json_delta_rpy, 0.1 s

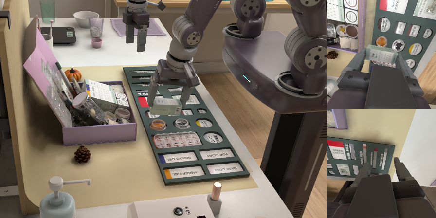R 416 -271 129, -1 0 -100, 30 -95 -1, 71. L 395 87 107, 11 -14 -98, -99 1 -11, 84. Base. Camera 694 1006 674, -26 -81 -52, -96 25 9

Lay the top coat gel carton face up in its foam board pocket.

{"left": {"position": {"x": -17.9, "y": 20.4, "z": -3.8}, "rotation": {"roll": 0.1, "pitch": 1.1, "yaw": 0.0}, "grip": 0.87}}
